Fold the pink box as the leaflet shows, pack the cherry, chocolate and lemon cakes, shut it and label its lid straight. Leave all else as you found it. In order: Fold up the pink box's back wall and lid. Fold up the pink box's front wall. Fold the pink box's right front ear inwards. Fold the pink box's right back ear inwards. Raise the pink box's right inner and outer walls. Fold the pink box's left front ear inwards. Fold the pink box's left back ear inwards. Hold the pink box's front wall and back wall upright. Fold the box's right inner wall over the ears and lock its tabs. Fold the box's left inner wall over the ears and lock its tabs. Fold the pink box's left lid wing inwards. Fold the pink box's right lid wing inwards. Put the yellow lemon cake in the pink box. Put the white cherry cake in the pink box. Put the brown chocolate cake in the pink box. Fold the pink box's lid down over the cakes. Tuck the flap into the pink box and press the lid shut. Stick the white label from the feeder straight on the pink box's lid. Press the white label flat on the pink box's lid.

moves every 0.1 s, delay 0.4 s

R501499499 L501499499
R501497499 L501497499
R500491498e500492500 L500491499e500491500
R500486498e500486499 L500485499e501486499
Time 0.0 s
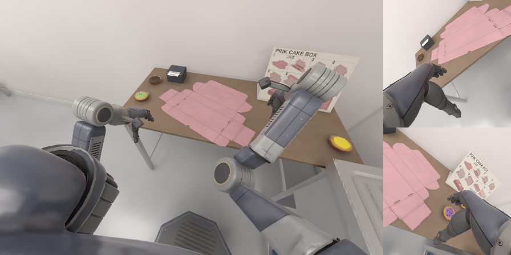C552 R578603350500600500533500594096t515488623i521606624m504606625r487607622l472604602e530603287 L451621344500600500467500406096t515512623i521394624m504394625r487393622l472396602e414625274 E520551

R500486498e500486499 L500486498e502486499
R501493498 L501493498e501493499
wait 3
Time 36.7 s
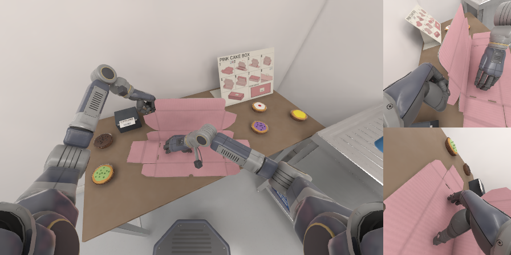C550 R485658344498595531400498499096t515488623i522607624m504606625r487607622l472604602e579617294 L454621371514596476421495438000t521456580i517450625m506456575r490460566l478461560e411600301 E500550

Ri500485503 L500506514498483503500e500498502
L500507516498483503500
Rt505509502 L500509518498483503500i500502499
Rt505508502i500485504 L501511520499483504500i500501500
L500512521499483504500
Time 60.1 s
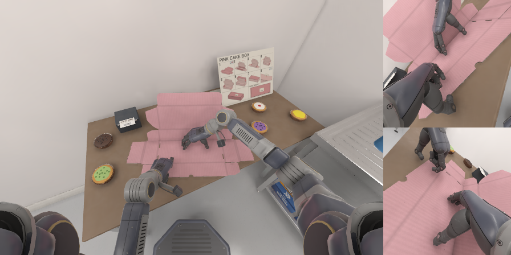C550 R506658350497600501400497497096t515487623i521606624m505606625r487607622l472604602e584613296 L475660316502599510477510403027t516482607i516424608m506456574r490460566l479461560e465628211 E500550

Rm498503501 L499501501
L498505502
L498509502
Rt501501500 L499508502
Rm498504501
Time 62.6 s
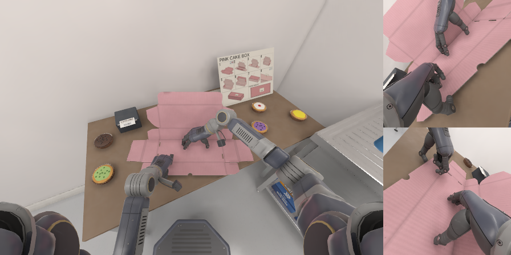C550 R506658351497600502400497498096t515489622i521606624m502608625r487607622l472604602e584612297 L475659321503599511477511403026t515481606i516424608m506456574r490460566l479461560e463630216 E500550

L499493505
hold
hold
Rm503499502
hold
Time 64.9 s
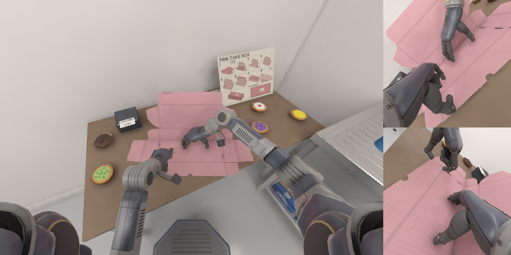C550 R506658350497600502400497498096t516489623i521606624m504607625r487607622l472604602e584612296 L475653324503599513477513404027t516482606i516424608m506456574r490460566l479461560e460633221 E500550

hold
Rm503495502
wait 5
Rm503494503
hold
hold
hold
Rm504494502
Rt499504501
hold
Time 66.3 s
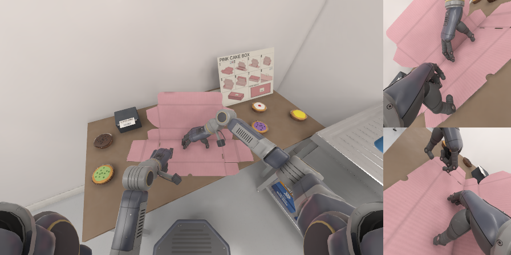C550 R506658350497600502400497499096t516488622i521606624m504607625r487607622l472604602e584612296 L475653324503599513477513404027t516482606i516424608m506456574r490460566l479461560e460633221 E500550

hold
Rm503494502
hold
hold
hold
Rm503493502
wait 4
Rm504493503 L499504490506502498500
L497509480510503497500
Rm503493503 L496514483508501499500
Rt498504500 L496517494504500500500
L498516500
L500512501
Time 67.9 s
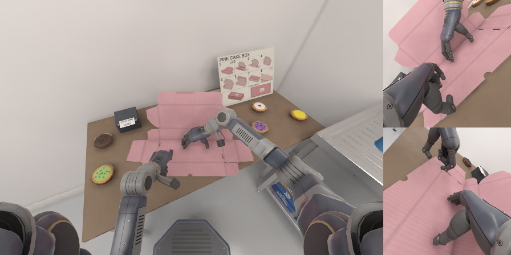C550 R506658350497600501400497499096t516488622i521606624m504607625r487607622l472604602e584612296 L475655321506598518475519405027t516482606i516424608m506456574r490460566l479461560e463631216 E500550

L500507501
hold
L499503501
Rm504491502 L500503503
R500514494t499504501 L500503505
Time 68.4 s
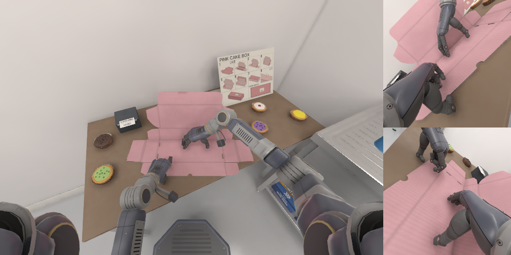C550 R506658350497600502400497499096t515488622i521606624m504607625r487607622l472604602e584613296 L474662319506597523475524406027t516482606i516424608m506456574r490460566l479461560e465625206 E500550

L499503507
R500514493 L499503508
L499503508t500498500
L500504508
Rt502504501 L500504507t498496499
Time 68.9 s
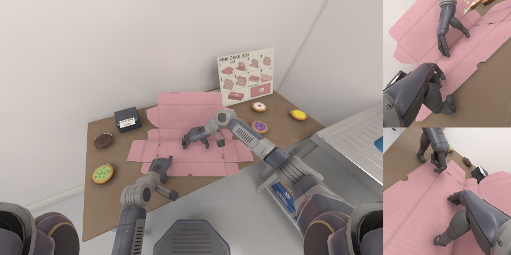C550 R506658351497600502400497499096t515488622i521606624m503607625r487607622l472604602e584613296 L474661320506597523475524406028t516483606i516424608m506456574r490460566l479461560e465626208 E500550

Rt503504501 L500502506502500499500t498495499
Rt504504501 L500499507503500499500t497495499
Rt505504501m502493503 L500497507505500499500t497494499
Rt505504501 L500496506506500499500t497493498
Rt505503501m502493503 L500495504506500498500t498493497e501498496
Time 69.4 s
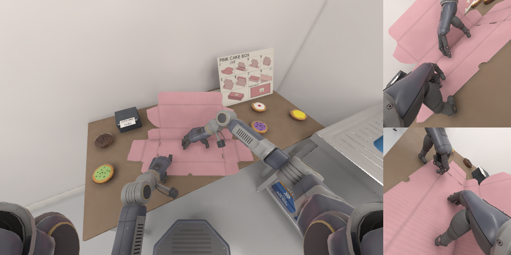C550 R506658350497600502400497498096t512488622i521606624m505606625r487607622l472604602e584613297 L474661322506597522475523406030t518485607i516424608m506456574r490460566l479461560e464627210 E500550

Rt506503501 L501493505506500498500t498492497e500498496
Rm501493502 L500492506507500498500t499492496e497497495
Rt506503501m502494502 L501490506508500498500
R501514494t506503501 L501489507t500493496
L500491505t501501500
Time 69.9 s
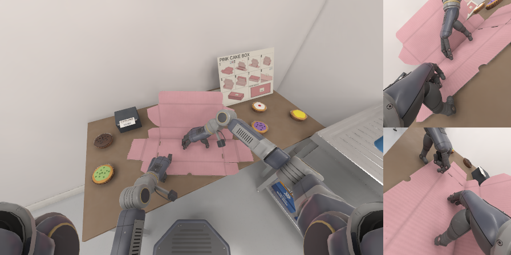C550 R506658350497600502400497498096t513489622i521606624m505606625r487607622l472604602e584613296 L474659322508595530476531408029t516484608i516424608m506456574r490460566l479461560e465625207 E500550

Rt506503501m503495502 L499489506499500500500t501504502
Rt507503501 L499489506498500500500t501505502
Rm503495502 L499493504
hold
Rm503496502
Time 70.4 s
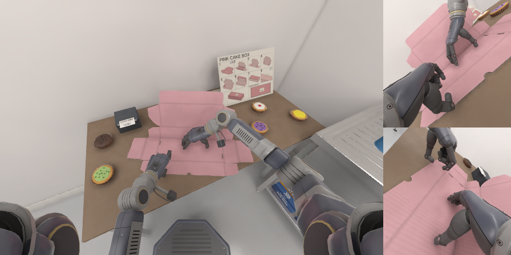C550 R506658350497600502400497498096t514489622i521606624m504605625r487607622l472604602e584613296 L474654324509592537476538411023t515478605i516424608m506456574r490460566l479461560e463625205 E500550

Rt507503501
hold
L500500500
Rt508503501m503497502
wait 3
Rm504497502
hold
Rm504498502
Rt506502500
hold
Rt505503500
Rt505502500
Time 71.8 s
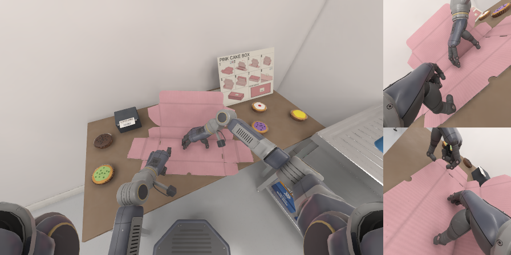C550 R506658350497600502400497498096t516489622i521606624m504606625r487607622l472604602e584613296 L474652326509593536476537410027t516482606i516424608m506456574r490460566l479461560e464627209 E500550

Rt504502500
hold
Rt503502501
hold
Rm503498501
Rm503498501
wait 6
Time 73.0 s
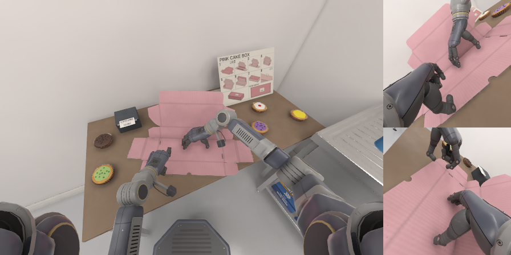C550 R506658350497600502400497498096t515489622i521606624m504606625r487607622l472604602e584613296 L474652326509593536476537410027t516482606i516424608m506456574r490460566l479461560e464627209 E500550

Rm503499502
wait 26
Lt501502505i500496506m500500505r500500501
Lt503510513i500486515m499498523r500501515l501502506
Lt500519517i502476516m498475544r498490540l501498528
Lt496525512i504479510m498443544r496456553l497473546
Lt498519505i505489503m499441527r496440540l492444539
Lt499511499i503494499m500467508r499446516l492439515
Lt500504499m500485500r501471500l497459495
Lm500494499r501487498l501487495
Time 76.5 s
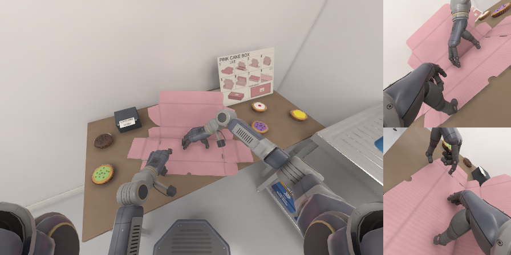C550 R506658350497600502400497498096t515489622i521606624m504606625r487607622l472604602e584613296 L474652326509593536476537410056t518496622i517404624m505446609r490459595l481463578e464627209 E500550

Ll500494497
Lt500501500
Rm504499501
hold
hold
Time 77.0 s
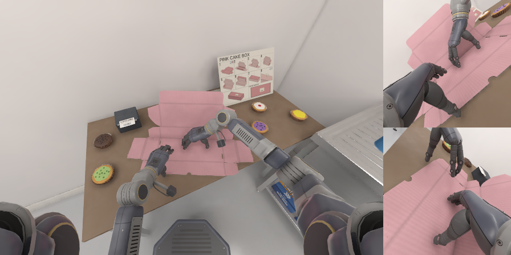C550 R506658350497600502400497498096t515489622i521606624m504606625r487607622l472604602e584613296 L474652326509593536476537410096t515511623i521396625m504395625r487395622l473400604e464627209 E500550

R503514493
R508514491
R512514490m503499502
R514514491m503497502
R516514491m503493502
R517514492m503490502
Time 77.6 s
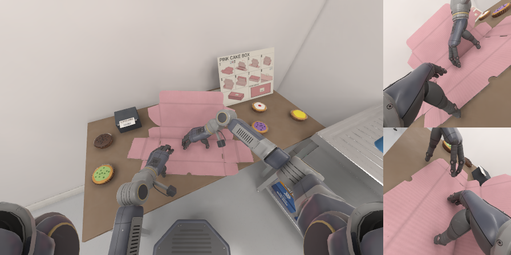C550 R507658350498600502400498498096t514491622i521606624m504608625r487607622l472604602e585613296 L474652326509593536476537410096t515512623i521396625m504393625r487394622l472396603e464627209 E500550

R515514493m502488503
Rm501486503
R507511497m500485503
R505505498t506498500m500483503e502498501
R503500499m500482503
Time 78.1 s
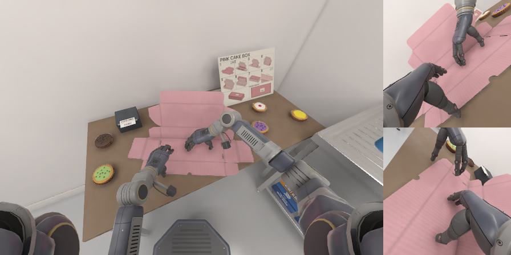C550 R512658347499600502400499497096t512494623i521606624m506614624r487607622l472604602e588613293 L474652326510593536476537410096t515512623i521396625m504393625r487394622l472396603e464627209 E500550

R502495500t502499500m500482502
R506485496t498497500m499486501 L500497501499505502500
R515473490500501499500t497497500m499499500 L500495504498512505500
R521473485501506500500t497497500m499508499 L501494506497515506500
R521481482502512501500m499511499 L501493506496516506500
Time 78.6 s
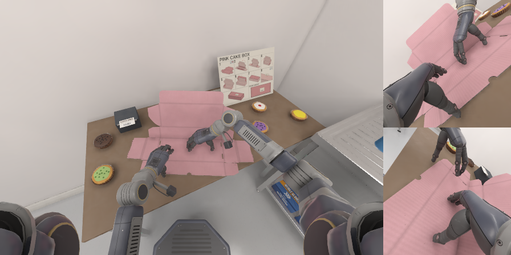C551 R513657346499600500400499497096t519492623i521606624m506603626r487607622l472604602e588613292 L474652326509593535476537410096t515512623i521396625m504393625r487394622l472396603e464627208 E500550

R519490482503516502500e517512465 L501493506496517507500
R516496483503517502500 L501493506497517507500
R514498484503517502500 L501493507497516506500
R513498484503517502500m500501500 L502494507497516506500
R513498484503517502500 L504495508497516506500
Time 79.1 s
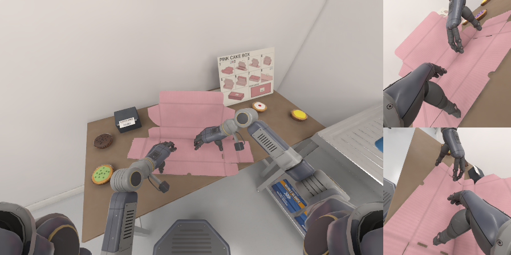C551 R522646340499600503400498510096t515488623i521606624m504604626r487607622l472604602e596613284 L474649328508596528452529417096t515512623i521396625m504393625r487394622l472396603e457633219 E500550

R513498484503517502500 L505496508496517505500
R513498484504517502500 L507498509496517504500
R514498484504516502500 L510499510497517504500
R514498484503516502500e486508458 L513501510496517504500
R514498484503517501500e494500461 L516503511496517503500
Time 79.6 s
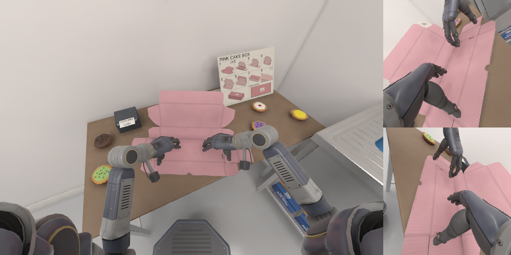C551 R530645332496599510410492542096t515488623i521606624m504606626r487607622l472604602e598623262 L476646333504598521425516436096t515512623i521396625m504393625r487394622l472396603e449639240 E500550

R514497485503517501500e507490463 L519505513496517502500
R514498485503517502500e530473469 L521507514496516502500
R514499484503517502500e548457477 L523508514496517502500
R514499483503517502500e549450485 L524508514495517501500
R513498483503517503500e540451491 L523510514496516501500
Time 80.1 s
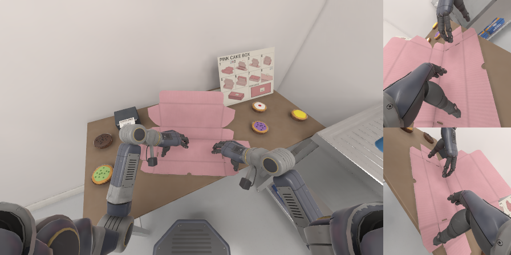C551 R538644324497598519428485568096t515488623i521606624m504606626r487607622l472604602e591628237 L483646339502599512407506463096t515512623i521396625m504393625r487394622l472396603e443637261 E500550

R513498484503517503500e531456494 L521513513496515501500
R509498488503513502500e518471498 L515516509497512501500
Re507489501 L508517505499506500500
L502517501
L500517499
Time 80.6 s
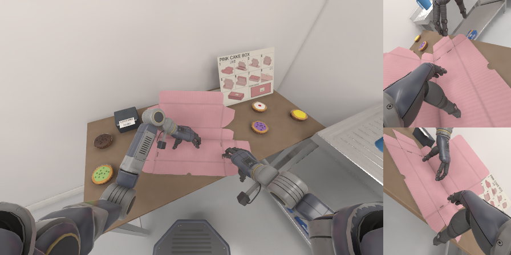C551 R545643316500597525455477586096t515488623i521606624m504606626r487607622l472604602e611606225 L496652346501600502400501495096t515512623i521396625m504393625r487394622l472396603e442630281 E500550

L499514498
L499513498499500502500
Lm499500502
Li501498499
L498513498t500498501m499499503
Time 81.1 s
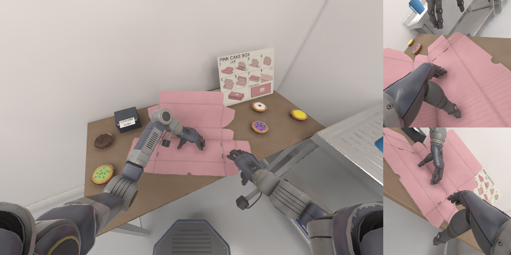C550 R547642314501596527462475589096t515488623i521606624m504606626r487607622l472604602e617599225 L500659350502600501400502503096t515513623i521396625m505394624r487394622l472396603e444628286 E500550

hold
Lt500497501
R499500502
Lt500497501m498499502
Li500496499
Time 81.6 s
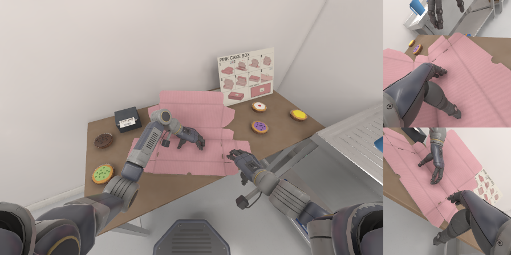C550 R547642314501596527462475589096t515488623i521606624m504606626r487607622l472604602e616599226 L500658350503600501400503503096t515514623i521397625m505394625r487394622l472396603e443628287 E500550

hold
hold
Lm498498501
Lt500496501
hold
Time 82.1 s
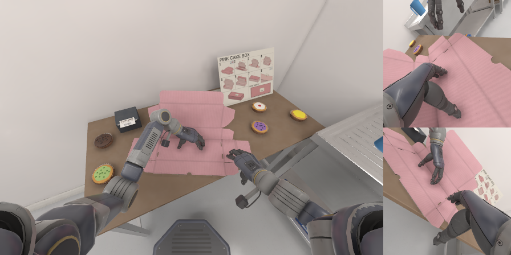C550 R547642315501596527462475589096t515488623i521606624m504606626r487607622l472604602e616599226 L500658350504600501400504503096t515513623i521396625m505394625r487394622l472396603e443628286 E500550

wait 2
Ri499500500m500489500r500497501
Ri497500500m500461491r500476499l501488505
Ri495500500m501442468r501442481l504457504 Lm497498501
Rm502452452r502440455l507437481 Lt500495502
Ri497499500m502476460r503461449l506449456
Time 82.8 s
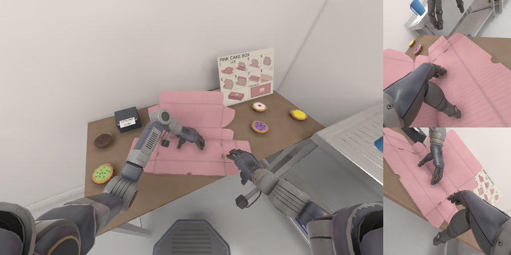C550 R547642315501596527462475589096t515488623i521606624m504606626r487607622l472604602e617599226 L500658350504600501400504503096t515513623i521394624m504394625r487394622l472396603e443628287 E500550

Rr502489464l503477457
Rm500499493l500498474
Rr500500495l500501494
Rl501500498
Rl501500498
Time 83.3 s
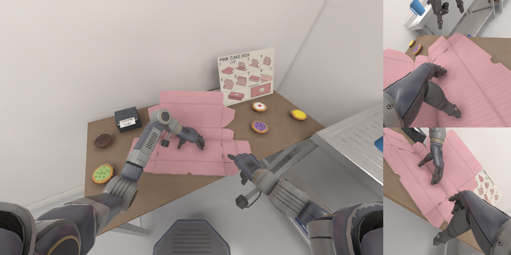C550 R547642315501596527462475589072t515488623i516605624m506544578r490540575l479538576e617599226 L500658350504600501400504503096t515513623i521394624m504394625r487394622l472396603e443628287 E500550

Rr500500499
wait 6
Lt501495501
hold
hold
hold
hold
hold
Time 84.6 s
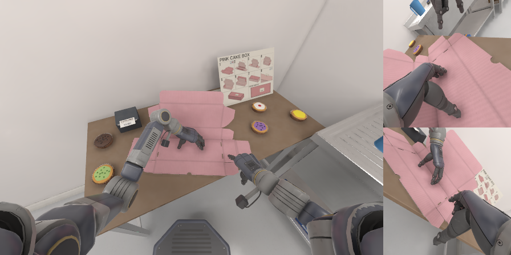C550 R547642315501596527462475589071t515488623i515604624m506543574r490540566l479539560e617599226 L500658350504600501400503503096t515512623i521394624m504394625r487394622l472396603e443628287 E500550

Lt501494502
Lt501493502
hold
hold
Lt501494501
Lt501495501
Lm498499501
hold
Lt501496501
hold
Lm498500501
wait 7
Lm497501502
hold
hold
hold
hold
hold
hold
Lt500495501
hold
Lm498501502
hold
hold
hold
hold
hold
hold
Lm498502501
hold
hold
hold
hold
Lm498503502
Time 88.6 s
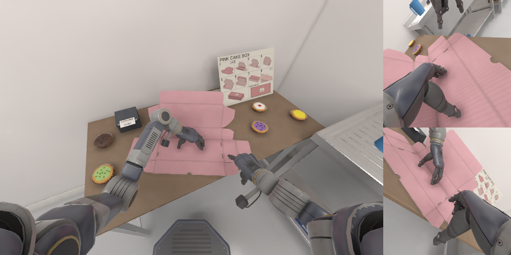C550 R547642315501596527462475589071t515488623i515604624m506543574r490540566l479539560e617599226 L500658350503600501400503504096t515512623i521394624m504393625r487394622l472396603e444628287 E500550

hold
hold
hold
Lt501496501m498503503
hold
hold
hold
Lm498503502
hold
hold
hold
hold
hold
Lm498502501
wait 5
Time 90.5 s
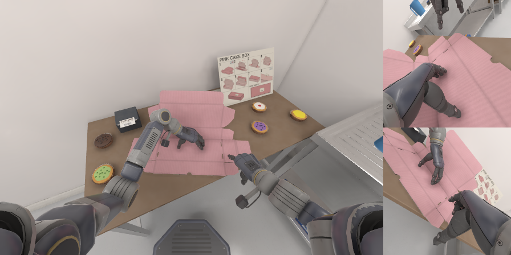C550 R547642315501596527462475589071t515488623i515604624m506543574r490540566l479539560e617599226 L500658350504600501400504504096t515513622i521394624m504394625r487394622l472396603e443628287 E500550

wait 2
Lt500495501
R500501501t500508502i500497501
R498503502500498501500t500516501i500488501
R497506502500496502500t500515500i500488501e507491506
R496508502500496503500t500511496i500489497e509489509
R495508503500496503500t500509490i500490489e508491509
R495508503500495503500t500511483i500488482e506492510 Lm498503502
R495508502500495503500t501510486i501490485e506492510
R495508502500496503500t499503498i500499500e506493510
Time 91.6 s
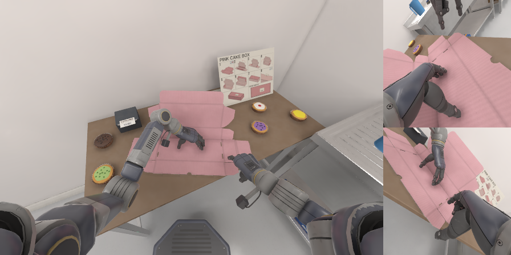C550 R546644315499596527460474588052t516501624i515593626m506543574r490540566l479539560e618598228 L500658350503600501400503504096t515512623i521394624m504393625r487394622l472396603e444628287 E500550

R495507503500496503500t500510497i501492499m501500498r500501498l500501498e505493510
R496508503500495503500t499500500i500500499m501500500r500501500l500501500e503495508
R495508502500495503500t500509496i501491494m500500498r500500499l500500499
R496508502500496502500t500498498i500502498m500500501r500500501l500500501
R497509502500497502500 Lm498503503
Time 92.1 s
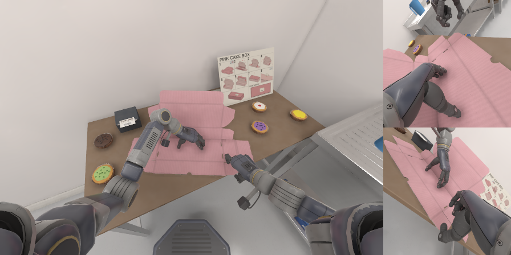C550 R543648316491596527454472584030t516516609i516578610m506543574r490540566l479539560e622593233 L500658350503600501400503504096t515512623i521394624m504393625r487394622l472396603e443628287 E500550

R497509502500498502500r500500501
R498509502t500498500
R499510502499499500500
R500510502
R500509502
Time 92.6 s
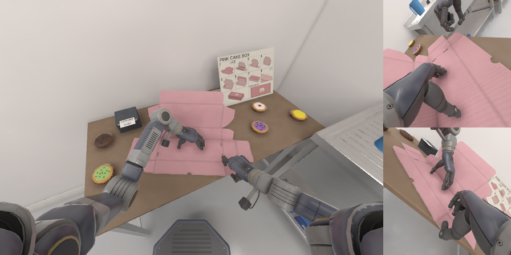C550 R540652317484595526449469580024t516520607i516574608m506543574r490540566l479539559e623592237 L500658350503600501400503504096t515512623i521394624m504393625r487394622l472396603e443628287 E500550

R500510501
R499510501 Lm498503501
R500510501
R500509501
R500509502
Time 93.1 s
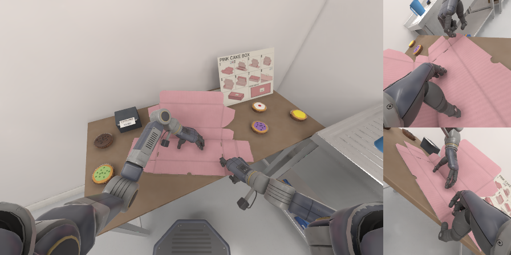C550 R540657317483595525448470580026t516518607i516575608m506543574r490540566l479539560e622595238 L500658350504600501400504504096t515512623i521394624m504393626r487394622l472396603e443628287 E500550

R500506501
hold
R500501501
hold
hold
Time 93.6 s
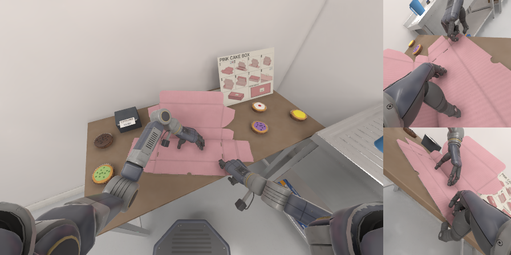C550 R539662318483595525448470580026t516518607i516575608m506543574r490540566l479539560e620599237 L500658350503600501400503504096t515512623i521394624m504393625r487394622l472396603e443628287 E500550

hold
Lm498504502
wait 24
Lm498505502
hold
hold
hold
hold
hold
hold
hold
hold
hold
hold
hold
hold
R500502502 Lm498505503
R500504504
R499503506
R498501507
R499501507i500501500
R499501506
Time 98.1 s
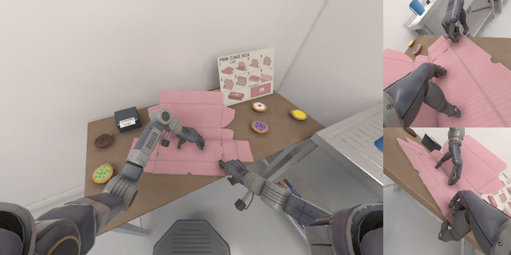C550 R539663318483595525448470580026t516518607i516575608m506543574r490540566l479539560e619599237 L500658350503600501400503504096t515512623i521394624m504393625r487394622l472396603e443628287 E500550

R500499504
R500497502
R499496502 Lm498504501
R499495503
R499494504501502501500
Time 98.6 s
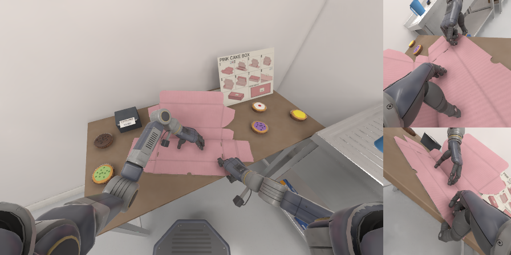C550 R539664321483595525448470580027t516518607i516576607m506543574r490540566l479539560e619600240 L500658350504600501400504504096t515512623i521394624m504394626r487394622l472396603e443628287 E500550

R499494505502504501500t499502498
R498493505502505501500
R496493506502506502500t498504497 Lm498504502
R494492507502508502500t497505497e487516490
R492491507503508501500t497507496e487516494
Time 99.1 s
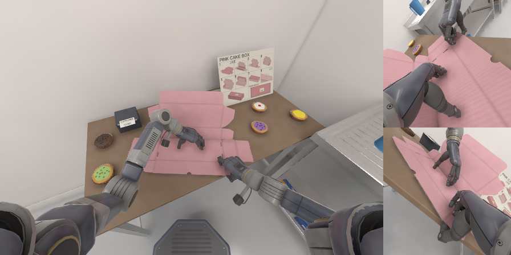C550 R538662321483595526449469580029t517516608i516576607m506543574r490540566l479539560e619600240 L500658350503600501400503504096t515512623i521394624m504394625r487394622l472396603e443628287 E500550

R489489508502508501500e487517498
R487488509501508501500t498510494e487517501
R488489509501505501500t500511493e491512504 Lt501496500m499502502
Rt501513491 Lt502497500m499501502
Rt502514490
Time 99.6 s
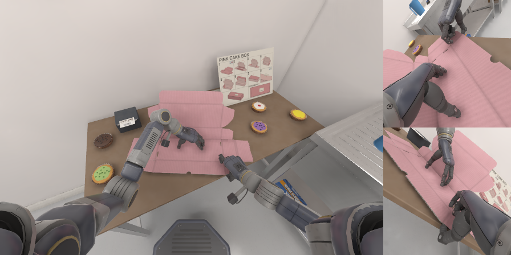C550 R538660323486594531460466585032t516512609i516576607m506543574r490540566l479539560e613608233 L499658350503600502400503503096t515512623i521394624m503395625r487394622l472396603e443628287 E500550

Lm500501502
Rt501502496 Lm500501502
Rt501500498 Lm500501502
Rt501498499
R497496501t500497499
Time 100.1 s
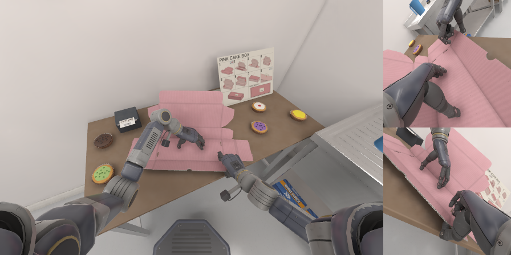C550 R536658325488594533467465588022t515522604i516576607m506543574r490540566l479539560e609612232 L500658350503600501400503503096t515511622i521394624m503394625r487394622l472396603e443628287 E500550

Rt500496500
Rt500496500 Lm501501502
Rt500496500
Rt499496499 Lm501500501
Rt499497499
